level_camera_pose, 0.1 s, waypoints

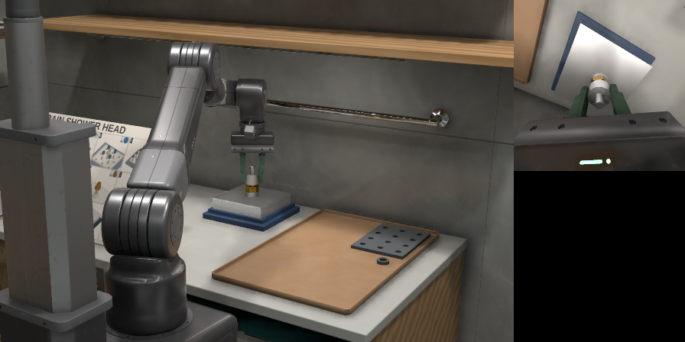R -8 571 1960, 0 100 0, -100 0 -1, 34. Base. Camera 677, 0 27 96, 100 -1 0
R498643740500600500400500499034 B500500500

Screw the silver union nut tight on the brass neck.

R498643740500600500400500498041
